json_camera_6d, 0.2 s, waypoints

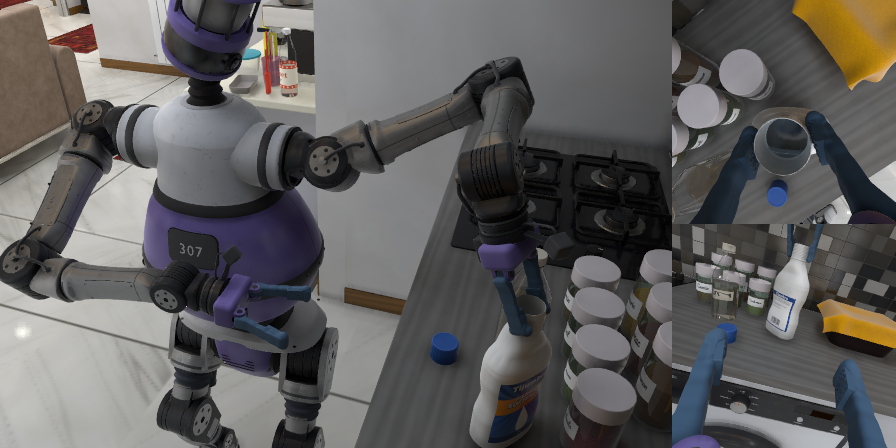R -70 149 933, 96 21 -19, -27 53 -80, 100. L 265 124 788, 32 91 26, -66 41 -63, 42. Camera 787, 0 -84 -55
{"right": {"position": [-0.070, 0.149, 0.933], "rotation": [0.069, -0.823, -0.564, -0.269, 0.529, -0.805], "gripper": 0.100}, "left": {"position": [0.265, 0.124, 0.788], "rotation": [0.682, -0.030, -0.731, -0.657, 0.413, -0.631], "gripper": 0.042}}

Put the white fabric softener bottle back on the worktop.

{"right": {"position": [-0.071, 0.149, 0.934], "rotation": [0.068, -0.823, -0.564, -0.269, 0.529, -0.805], "gripper": 0.100}, "left": {"position": [0.264, 0.127, 0.791], "rotation": [0.681, -0.028, -0.731, -0.658, 0.413, -0.629], "gripper": 0.072}}
